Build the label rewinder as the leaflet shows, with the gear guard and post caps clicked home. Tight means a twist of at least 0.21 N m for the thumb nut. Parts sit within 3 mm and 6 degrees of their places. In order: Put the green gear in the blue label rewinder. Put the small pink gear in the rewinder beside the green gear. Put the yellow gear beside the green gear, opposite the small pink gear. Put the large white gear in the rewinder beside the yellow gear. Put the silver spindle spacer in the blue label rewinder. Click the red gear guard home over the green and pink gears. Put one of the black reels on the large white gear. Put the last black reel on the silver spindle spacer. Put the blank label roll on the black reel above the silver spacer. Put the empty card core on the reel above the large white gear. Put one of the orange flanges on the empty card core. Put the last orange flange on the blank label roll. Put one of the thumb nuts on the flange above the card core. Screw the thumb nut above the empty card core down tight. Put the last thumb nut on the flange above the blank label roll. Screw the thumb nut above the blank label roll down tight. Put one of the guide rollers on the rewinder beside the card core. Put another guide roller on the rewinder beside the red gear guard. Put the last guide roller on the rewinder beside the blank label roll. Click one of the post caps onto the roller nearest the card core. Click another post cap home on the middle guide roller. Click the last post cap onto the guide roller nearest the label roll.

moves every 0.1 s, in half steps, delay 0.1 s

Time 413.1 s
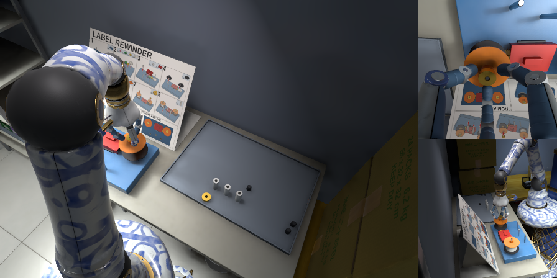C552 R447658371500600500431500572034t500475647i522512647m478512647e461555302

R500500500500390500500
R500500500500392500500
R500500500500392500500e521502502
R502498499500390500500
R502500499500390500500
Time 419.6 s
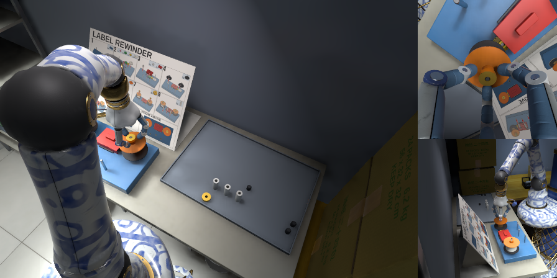C552 R447658371500600500503500600035t500474646i522513647m478512647e459555302

R500500500500390500500
R500500500500390500500
R502500499500392500500
R500500500500392500500
R500500500499390498500
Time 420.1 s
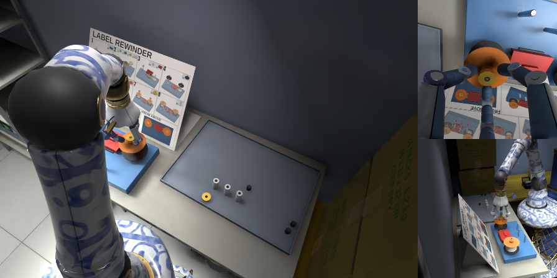C552 R447658371499600500418500557035t500474646i522513647m478512647e462555302

R500500500499390498500
R500500500500392500500e518502501
R500500500500392500500
R500498500500392500500
R500498500500392500500
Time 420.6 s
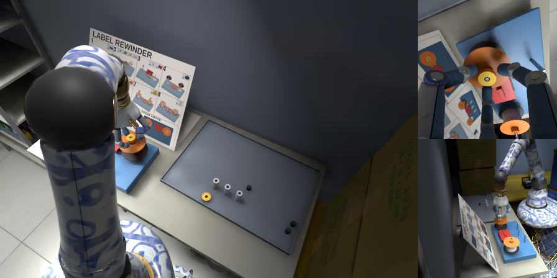C552 R447658371500600500408500461035t500474646i522513647m478512647e466556303

R500500500500392500500
R502500499500390500500
R500500500500396500500t500502500i497498500m503499500
R500500500500420500500t500505500i495497500m505498500
R500500500500450500500
